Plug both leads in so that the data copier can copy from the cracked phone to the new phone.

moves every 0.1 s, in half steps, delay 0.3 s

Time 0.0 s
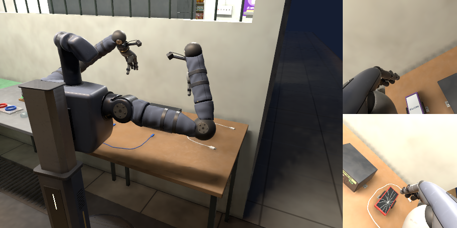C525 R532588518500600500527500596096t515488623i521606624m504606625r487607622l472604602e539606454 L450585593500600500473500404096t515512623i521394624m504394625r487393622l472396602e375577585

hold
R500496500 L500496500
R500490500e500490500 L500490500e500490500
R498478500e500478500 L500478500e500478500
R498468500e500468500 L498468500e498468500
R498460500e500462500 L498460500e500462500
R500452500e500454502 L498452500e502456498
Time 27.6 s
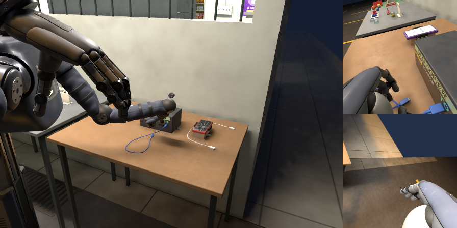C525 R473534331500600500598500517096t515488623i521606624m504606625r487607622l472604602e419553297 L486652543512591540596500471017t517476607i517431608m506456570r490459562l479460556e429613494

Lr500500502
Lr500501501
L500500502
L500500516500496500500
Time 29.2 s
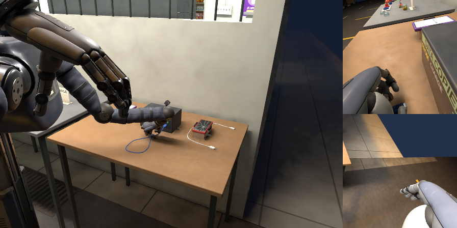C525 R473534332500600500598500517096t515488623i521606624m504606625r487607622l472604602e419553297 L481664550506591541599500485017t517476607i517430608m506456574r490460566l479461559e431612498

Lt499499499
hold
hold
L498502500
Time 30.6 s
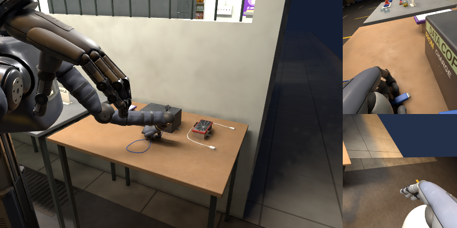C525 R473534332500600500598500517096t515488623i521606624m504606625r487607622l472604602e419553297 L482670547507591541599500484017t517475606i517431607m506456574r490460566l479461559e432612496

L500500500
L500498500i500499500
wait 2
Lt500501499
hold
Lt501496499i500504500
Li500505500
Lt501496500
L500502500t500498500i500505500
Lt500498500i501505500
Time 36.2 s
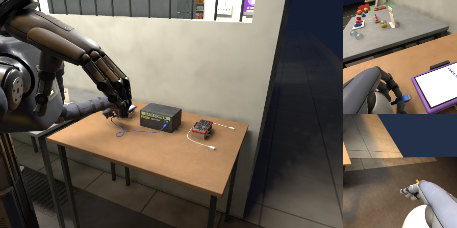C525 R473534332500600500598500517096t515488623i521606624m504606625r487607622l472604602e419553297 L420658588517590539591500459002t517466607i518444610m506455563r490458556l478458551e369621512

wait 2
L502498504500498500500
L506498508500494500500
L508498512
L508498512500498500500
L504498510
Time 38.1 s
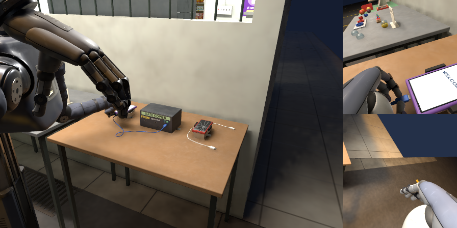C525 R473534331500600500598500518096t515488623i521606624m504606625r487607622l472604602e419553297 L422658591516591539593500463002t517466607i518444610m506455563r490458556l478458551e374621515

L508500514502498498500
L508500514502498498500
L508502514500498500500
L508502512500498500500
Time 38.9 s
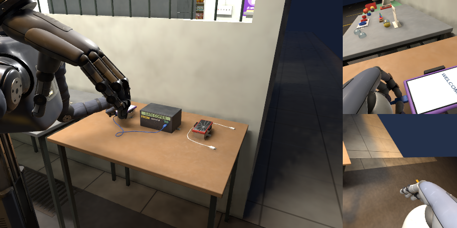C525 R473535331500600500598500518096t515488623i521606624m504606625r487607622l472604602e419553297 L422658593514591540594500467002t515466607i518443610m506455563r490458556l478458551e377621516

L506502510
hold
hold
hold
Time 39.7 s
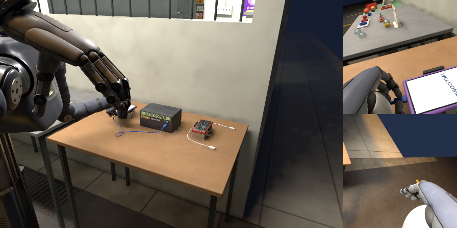C525 R473535331500600500598500517096t515488623i521606624m504606625r487607622l472604602e419553297 L422658593514591540594500467001t515465606i518444610m506455563r490458556l478458551e377621516

L498502498500516500500e468496500
L496502494500516500500
L496502492500512500500
hold
hold
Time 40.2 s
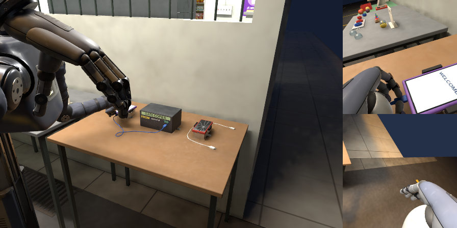C525 R473534332500600500598500517096t515488623i521606624m504606625r487607622l472604602e419553297 L422658593517590539592500461001t516465606i519444610m506455563r490457556l478458551e374620516

hold
hold
L500502496t502484492i503516489
L500502500t501495498i501505497
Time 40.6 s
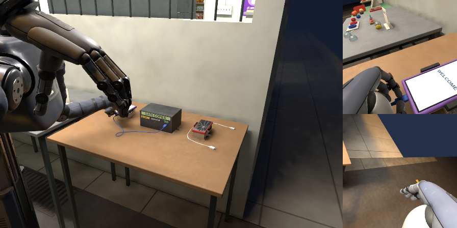C525 R473534332500600500598500517096t515488623i521606624m504606625r487607622l472604602e419553297 L422658593519590539590500456001t517466607i519444610m506455563r490457556l478458551e371620516

Lt500501500i500499500
L500496498t500502500i500498500
L498478494t500504501i500496500
L494456488500502500500t500505500i500495499m500500501
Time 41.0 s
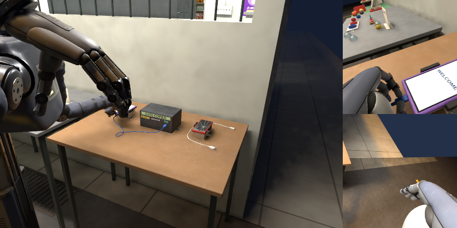C525 R473534332500600500598500517096t515488623i521606624m504606625r487607622l472604602e419553297 L422658593519590538590500456002t517466607i519444610m506455563r490457556l478458551e371620516

L490434478500510500500t500510501i499488499m500501505r500500503l500501501
L490424470500518500500t500506500i498490499m500502507r500501504l500502505e460488504
L490430468500524502500t500503499m500502508r500504505l500501504e450484506
L490442470500530502500i499499499m500500506r500502506l501501506e450482502
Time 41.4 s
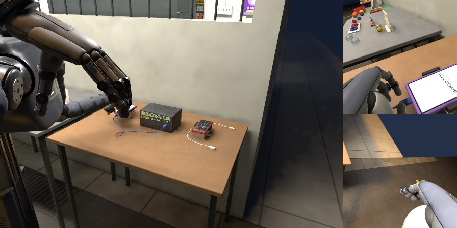C525 R473534332500600500598500517096t515488623i521606624m504606625r487607622l472604602e419553297 L421651591520590538589500455009t517471607i519439609m506455563r490457556l478458551e370620515

L492450472498530500500m500499504r500500504e452482500
L494454474498528500500r500499503l501501504
L496460478500526500500r500500502l500500502
L496468484500520500500m500500501
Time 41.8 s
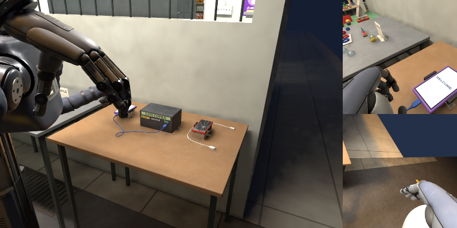C525 R473534332500600500598500517096t515488623i521606624m504606625r487607622l472604602e419553297 L420637583526591533579500438017t517475607i517431608m506457572r490460563l478460557e360617516

L498482490500510500500
hold
hold
hold
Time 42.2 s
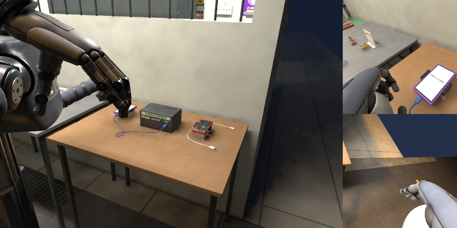C525 R473534332500600500598500517096t515488623i521606624m504606625r487607622l472604602e419553297 L419629579531591528567500426017t517475606i517431608m506456574r490460565l478461559e352613516

hold
B506500497
B518500491
B530500485
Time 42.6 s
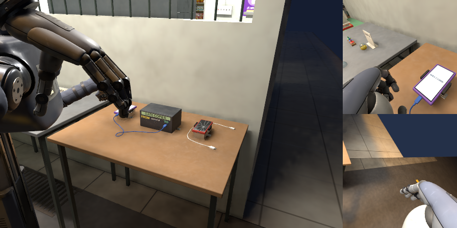C525 R473534332500600500598500517096t515488623i521606624m504606625r487607622l472604602e419553297 L419629579531591528567500426017t517475606i517431608m506456574r490460566l478461559e351613516

B541499479
L512502502 B550499474
R506502498 B557498471
B561498470
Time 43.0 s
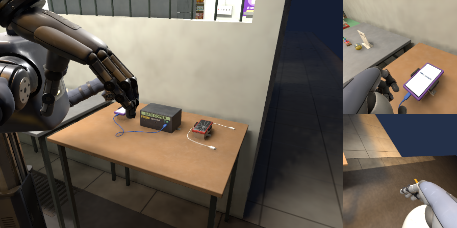C525 R478534330501600500599499515096t515488623i521606624m504606625r487607622l472604602e423553297 L431628579532591527565500424017t517475606i517431608m506456574r490460566l478461559e360613517

B564498469
B563498470
B560498471
R500500500 L500500498500502500500 B554499475
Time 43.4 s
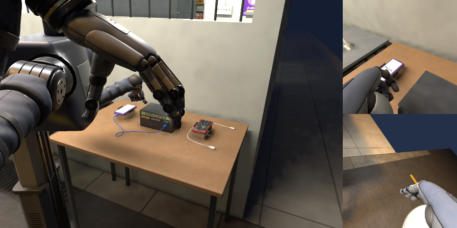C525 R495534325500600500600500506096t515488623i521606624m504606625r487607622l472604602e435553297 L471629577534591524558500418017t517475606i517431608m506456574r490460566l478461559e392613522

B546499478
L494498500 B535499482
R492498502 L492498502 B524499488
B512500496
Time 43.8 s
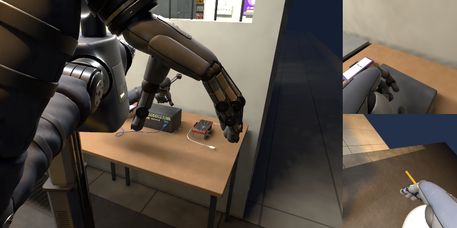C525 R512535319500600500600500497096t515488623i521606624m504606625r487607622l472604602e449553296 L509629572536591521550500413017t517475606i517431608m506456574r490460566l478461559e426613524

hold
hold
R494498500
hold
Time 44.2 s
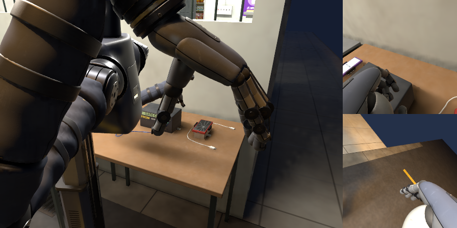C525 R517535316500600500600500494096t515488623i521606624m504606625r487607622l472604602e455553295 L522629569537591520547500412017t517475606i517431608m506456574r490460566l478461559e440613524

hold
hold
hold
hold
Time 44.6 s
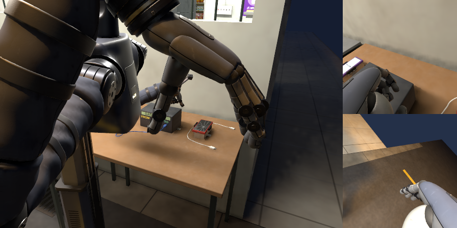C525 R516534316500600500600500494096t515488623i521606624m504606625r487607622l472604602e455553295 L521629569537591520547500412017t517475606i517431608m506456574r490460566l478461559e440613524

L528508504500512500500
L560518506500524500500
L580524508500532500500e532494532
L590526508500536500500e534490538
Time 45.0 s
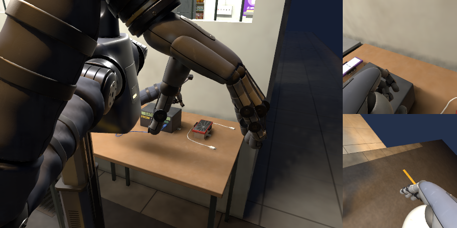C525 R516534316500600500600500494096t515488623i521606624m504606625r487607622l472604602e455553295 L521629569537591519546500411017t517475606i517431608m506456574r490460566l478461559e440613524

L592526510500538500500e540490536
L592524510500538498500e542490534
L592524510500538498500e544488534
L592526508500538500500e548486532
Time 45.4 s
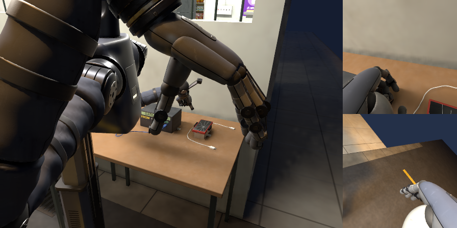C525 R516534316500600500600500494096t515488623i521606624m504606625r487607622l472604602e455553295 L540634571540591510523500403017t517475606i517431608m506456574r490460566l478461559e447612530

L592526508500538500500e552484532
L592526510500538498500e554484530
L592526510500538498500e560482528
L594526508500538498500e566480526
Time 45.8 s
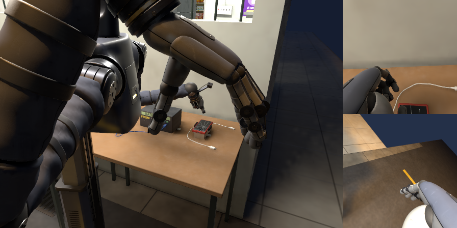C525 R516534316500600500600500494096t515488623i521606624m504606625r487607622l472604602e455553295 L560640572541591498495500400017t517475606i517431608m506456574r490460566l478461559e457609537

L594530508500538498500
L592536508500536498500
L584548508500532500500
L572562508500528500500
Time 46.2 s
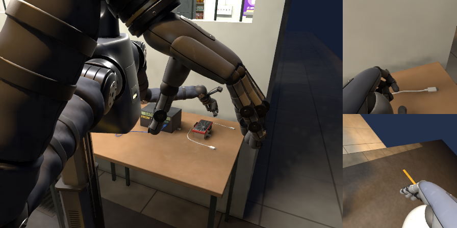C525 R516534316500600500600500494096t515488623i521606624m504606625r487607622l472604602e455553295 L580646574539591486467500406017t517475606i517431608m506456574r490460566l478461559e471605543

L552562506500520498500
L534552504500512498500
L516530500
hold
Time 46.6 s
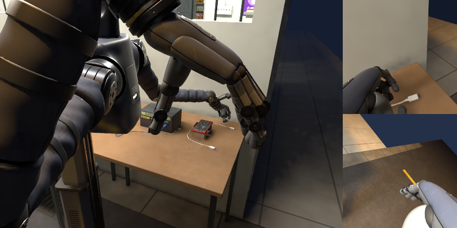C525 R516534316500600500600500494096t515488623i521606624m504606625r487607622l472604602e455553295 L597658575535591477446499416017t517475606i517431608m506456574r490460566l478461559e488602544

hold
hold
L512516500502502500500
L522532498
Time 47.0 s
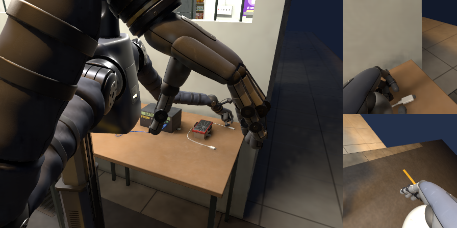C525 R516534316500600500600500494096t515488623i521606624m504606625r487607622l472604602e455553295 L600663575535591476443500418017t517475606i517431608m506456574r490460566l478461559e495601541

L518534498
L508528500
L502516500
hold
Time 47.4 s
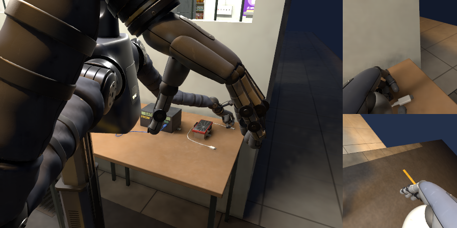C525 R516534316500600500600500494096t515488623i521606624m504606625r487607622l472604602e455553295 L603667575534591476442500418017t517475606i517431608m506456574r490460566l478461559e499601539

hold
hold
hold
hold
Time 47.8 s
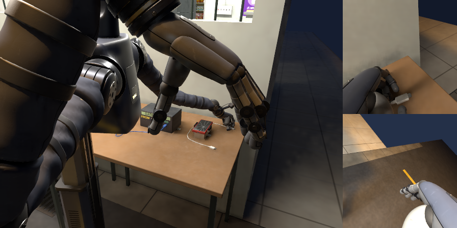C525 R516534316500600500600500494096t515488623i521606624m504606625r487607622l472604602e455553295 L603670575535591476442500418017t517475606i517431608m506456574r490460566l478461559e503601537

L500500500
hold
Lt499500501
hold
hold
L500498500t499501500
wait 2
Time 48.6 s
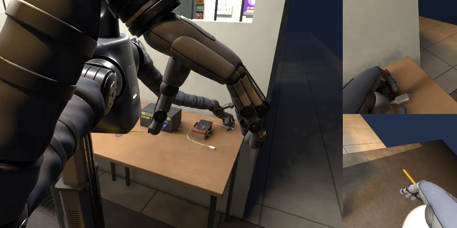C525 R516534316500600500600500494096t515488623i521606624m504606625r487607622l472604602e455553295 L603670575534591476442500418016t517475607i517431608m506456574r490460566l478461559e502601537

Lt501500500
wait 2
Lt501495500i501505500
hold
Li500505500
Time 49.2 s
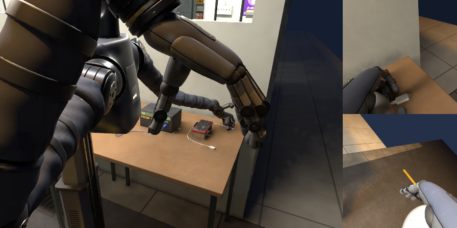C525 R516534316500600500600500494096t515488623i521606624m504606625r487607622l472604602e455553295 L603670575534591476442500418017t517476607i517431608m506456574r490460566l478461559e502601537

Lt500498500i500505500
Li500505500
Lt500498500i501505500
Lt500497500i501505500
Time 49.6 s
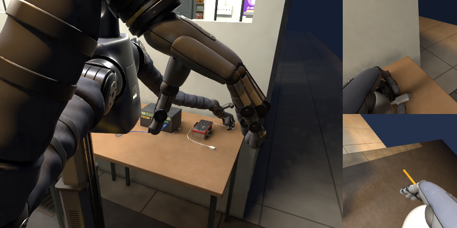C525 R516534316500600500600500494096t515488623i521606624m504606625r487607622l472604602e455553295 L603670575534591476442500418010t518471607i518436608m506456574r490460566l478461559e502601537

Lt500496500i501505500
Lt500496500i501505500
Lt500500499i500501499
Lt501493495i501507495m500500498r500500499l501500499
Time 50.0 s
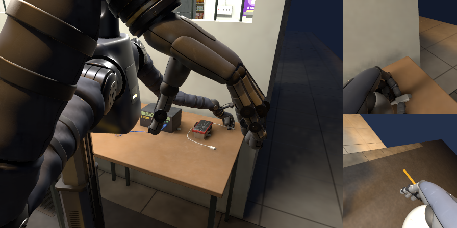C525 R516534316500600500600500494096t515488623i521606624m504606625r487607622l472604602e455553295 L603670575534591476442500418004t518468607i519442608m506456574r490460566l478461559e502601537

Lt502485491i503514490m500500497r500500497l501500497
Lt502480488i504518487m500500497
Lm500500497r500500497
Lt502479488i505520487m500500497r500500497l500500498
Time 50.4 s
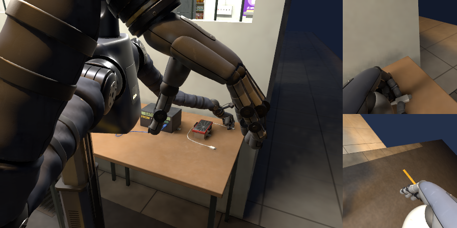C525 R516534316500600500600500494096t515488623i521606624m504606625r487607622l472604602e455553295 L603670575534591476442500418002t518467606i519444608m506456573r490460565l479461559e502601537

Lm500500497l500500498
Lm500500497r500500497l500499498
Lt502479486m500500497r500500497l501499498
hold
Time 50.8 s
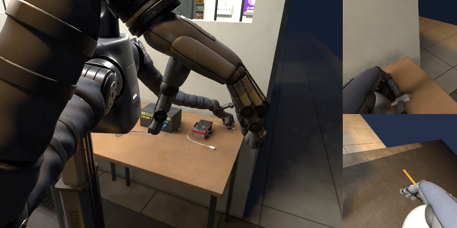C525 R516534316500600500600500494096t515488623i521606624m504606625r487607622l472604602e455553295 L603670575535591476442501418002t518467607i518444608m507456569r490460561l479461556e502601537

L498484500i505519485m500500497r500499498l500499498
L494452502500496500500
L492424504500494500500
L490408504500494500500t501479486m500499498r499499499l500499499
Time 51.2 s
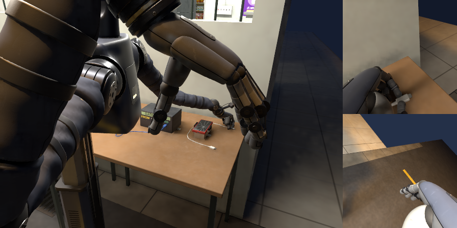C525 R516534316500600500600500494096t515488623i521606624m504606625r487607622l472604602e455553295 L603669575534591476442500418002t518467607i518444609m507456566r490460558l479460553e502601537

L478406502498490500500
L462414500498486500500e446488534
L442432500500480500500r500499499l500500499
L420456500498474500500
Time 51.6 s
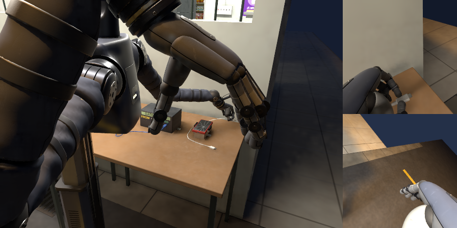C525 R516534316500600500600500494096t515488623i521606624m504606625r487607622l472604602e455553295 L601652576536591478446501416002t519467607i518444609m507455563r490458557l478458552e495600542

L406474498498472500500
L404482498500470502500
L402488494500468502500
L402490492498468500500
